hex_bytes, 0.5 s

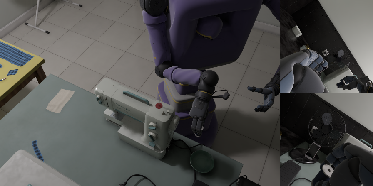R 202 892 532, -4 92 -39, -52 -35 -78, 20, tips 17 20 105, 26 56 106, 7 56 106. L 454 883 672, -98 -17 -13, -11 -9 99, 83, tips 17 11 104, 26 -92 107, 7 -92 107. Camera 1897, -3 78 63, 100 4 0

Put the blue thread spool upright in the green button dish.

928637D1E83186A6F0EFE800800800800800800800800800800800801800800800000800800800800800800800800800
